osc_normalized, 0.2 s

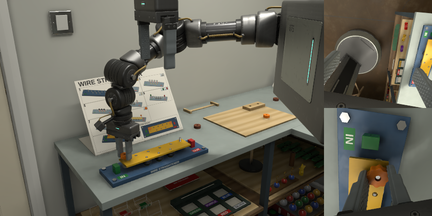R 604 -175 62, 0 0 -100, 85 -52 0, 28. L 457 107 443, 0 -1 -100, 50 -87 0, 110. Base. Camera 396 734 554, 8 -94 -33, -100 -7 -3

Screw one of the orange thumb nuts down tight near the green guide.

[0.000, 0.000, 0.000, -0.001, -0.001, -0.667, 0.68, 0.000, 0.000, 0.000, 0.000, 0.000, 0.000, -1.00, 0.000, 0.000, 0.000]
